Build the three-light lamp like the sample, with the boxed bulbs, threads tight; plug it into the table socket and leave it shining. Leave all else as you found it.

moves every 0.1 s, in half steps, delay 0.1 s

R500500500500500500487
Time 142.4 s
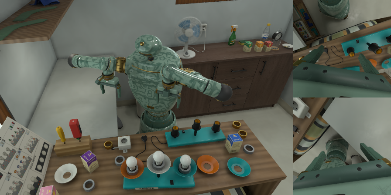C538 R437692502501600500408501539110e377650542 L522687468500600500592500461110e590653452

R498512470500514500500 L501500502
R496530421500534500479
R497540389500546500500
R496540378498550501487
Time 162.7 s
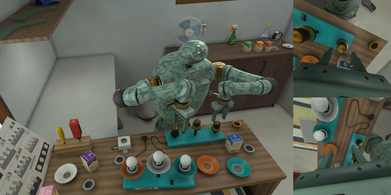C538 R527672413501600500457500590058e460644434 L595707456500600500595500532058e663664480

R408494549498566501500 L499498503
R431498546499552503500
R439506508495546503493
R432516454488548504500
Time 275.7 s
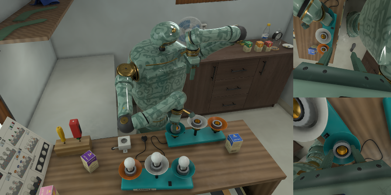C538 R534714448500600500468500405054e469678423 L553649483501600500485500599058e618602515

hold
R500500500500500500500
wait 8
R501500502499452498510
R502500504499406498508
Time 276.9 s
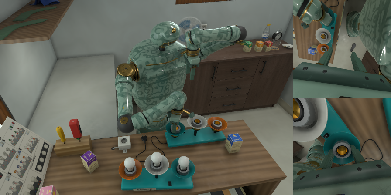C538 R534714448500600500482500402064e469677423 L553649483501600500485500599058e618602515

R501498502500394500500
R500498500500394500500
R500498500500394500500
R500500500500394500500
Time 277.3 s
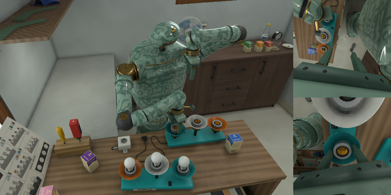C538 R534714448501600500559500419062e468669420 L553649483501600500485500599058e618602515

R498500501501394502500
R499498503501392502500
R500498500500392500500
R500500500500394500500
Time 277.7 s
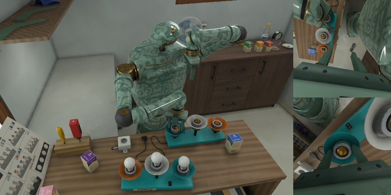C538 R535714448500600500599500487062e469661419 L553649483501600500485500599058e618602515

R498500501500394500500
R498498501502394499500
R500498500502394499500
R500498500500394500500
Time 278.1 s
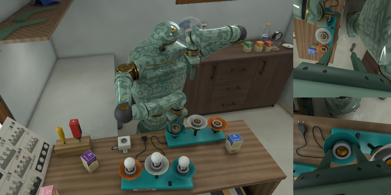C538 R535714448500600500578500563062e469654418 L553649483501600500485500599058e618602515

R501498502500394500500
R501500502500394500500
R500500500500394500500
R498498501501394502500
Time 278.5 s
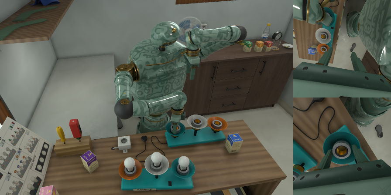C538 R535714448500600500508500600062e470648418 L553649483501600500485500599058e618602515

R498498501501394502500
R500498500502394499500
R500500500502394499500
R498500501500394500500
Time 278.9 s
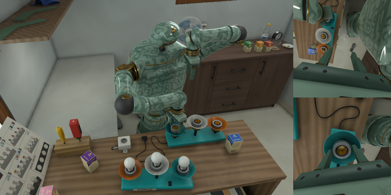C538 R535714448500600500434500575062e471642419 L553649483501600500485500599058e618602515

R500498500500392500500
R500498500501392502500
R501500502501394502500
R501498502500394500500
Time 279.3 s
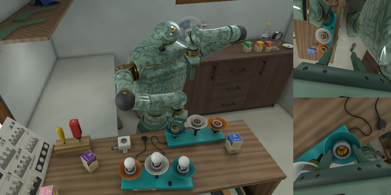C538 R535714448500600500400500503062e472636420 L553649483501600500485500599058e618602515

R498498501500394500500
R498498501503394501500
R500500500503394501500
R500500500500392500500
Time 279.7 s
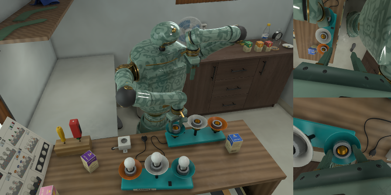C538 R535714448500600500429500430062e473632421 L553649483501600500485500599058e618602515

R501498502500392500500
R499498503500408500488
R500500500500484500500
R499500503500562500500
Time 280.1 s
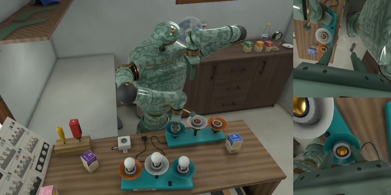C538 R535714448500600500474500403054e474629421 L553649483501600500485500599058e618602515

R499500503500598500500
R499500503500604500493
R499500503500606500504
R500500504500606500500
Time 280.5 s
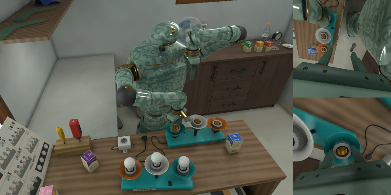C538 R535714448500600500415500447054e473633420 L553649483501600500485500599058e618602515

R500500504500606500500e495530494
R500500504498606501500
R502500504498606501500
R502500504500606500500
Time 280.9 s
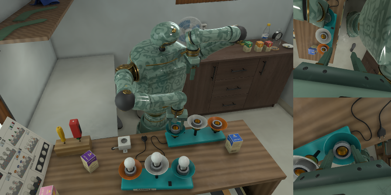C538 R535714447500600499403500523054e472638419 L553649483501600500485500599058e618602515

R502500504500604500500
R503500505499604498500
R503500505499606498500
R503500505499606498500
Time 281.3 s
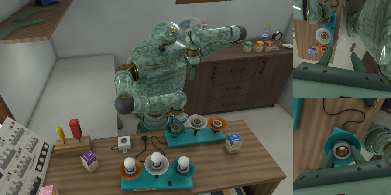C538 R534714448499600500448500585054e471643418 L553649483501600500485500599058e618602515

R505500504499606498500
R505500504499606498500
R504500503499604498500
R504500503499604498500
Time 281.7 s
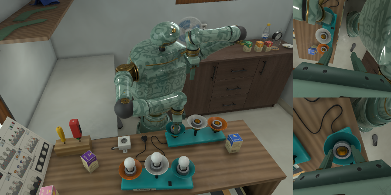C538 R534714448499600501524499597054e470649418 L553649483501600500485500599058e618603515

R504500503496606497500
R504500503497606499500
R504500503497604499500
R504500503497604499500
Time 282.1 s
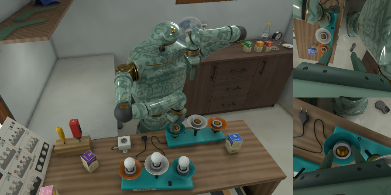C538 R534714448500600500586500552054e469656418 L553649483501600500485500599058e618603515

R504500503498606501500
R504500503500606500500
R504500503500606500500
R504500503500606500500
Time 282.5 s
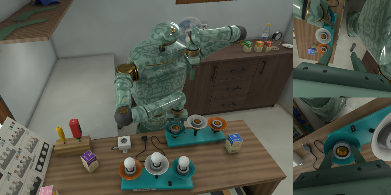C538 R534714448500600500597500476054e468662419 L553649483501600500485500599058e618603515

R504500503499606498500
R504500503499604498500
R504500503499604498500
R504498503499606498500
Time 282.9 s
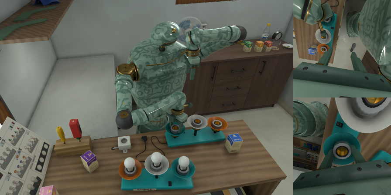C538 R534714448499600500551500414054e469669420 L553649483501600500485500599058e618603515

R505498504499606498500
R505498504499598498500
R505498504499562498500
hold
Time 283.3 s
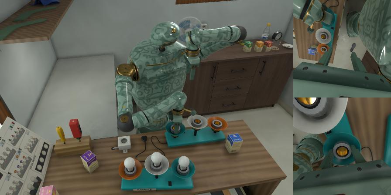C538 R534715447499600500489500401054e469675422 L553649483501600500485500599058e618602515

hold
hold
R501498502500500500500
hold
hold
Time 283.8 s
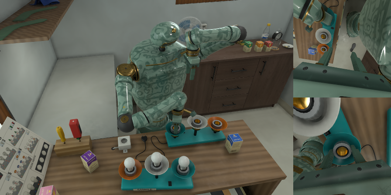C538 R534715447499600500487500401054e469675422 L553649483501600500485500599058e618603515

hold
R500500500
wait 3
R502498504499458498510
R503498505499414498508
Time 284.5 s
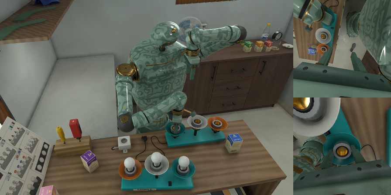C538 R534715447499600500491500400054e469674422 L553649483501600500485500599058e618603515

R502498504501396497500
R500498500502396499500
R500500500500396500500
R500500500500396500500
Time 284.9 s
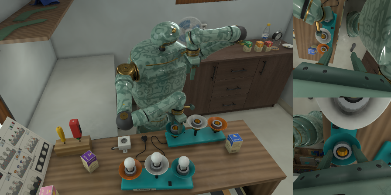C538 R535715448500600500563500423062e469667420 L553649483501600500485500599058e618603515

R498498501500398500500
R498498501500398500500
R498500501500396500500
R500500500500396500500
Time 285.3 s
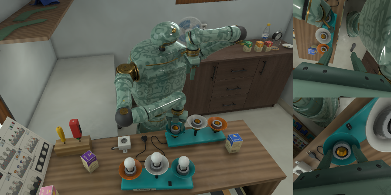C538 R535715448500600500600500490062e469660419 L553649483501600500485500599058e618602515

R500498500501398502500
R500498500501398502500
R500498500500396500500
R498498501502396499500
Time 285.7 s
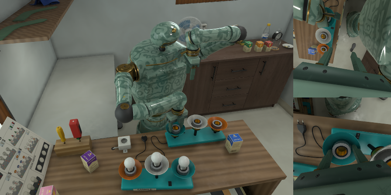C538 R535715448499600500577500563062e470653418 L553649483501600500485500599058e618603515

R498498501502396499500
R500500500500398500500
R500500500500396500500
R500498500500396500500
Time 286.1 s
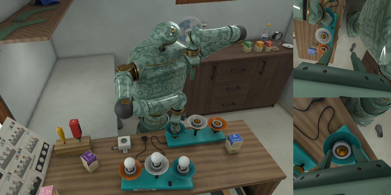C538 R535715448500600500510500600062e470647418 L553649483501600500485500599058e618603515

R498498501500396500500
R498500501501398502500
R500500500501398502500
R500498500502396499500
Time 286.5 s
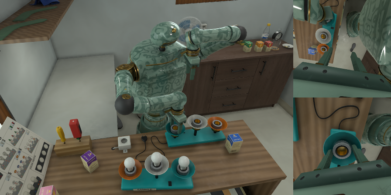C538 R535715448500600499436500577062e471641419 L553649483501600500485500599058e618602515

R498498501502396499500
R498498501501398502500
R500498500501396502500
R500500500500396500500
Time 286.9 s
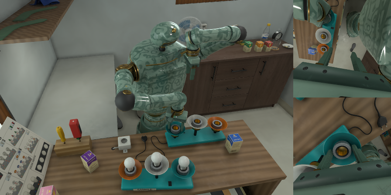C538 R535715448500600500400500509062e472636420 L553649483501600500485500599058e618602515

R500500500500396500500
R498498501501398502500
R500498500501398502500
R500500500502396499500
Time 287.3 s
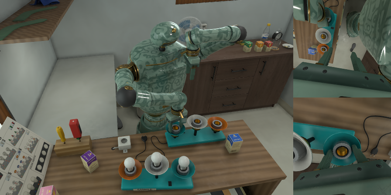C538 R535714448500600500423500436062e474632421 L553649483501600500485500599058e618602515

R500500500502396499500
R498498501500412500488
R498498501500484500500
R501500502500560500500
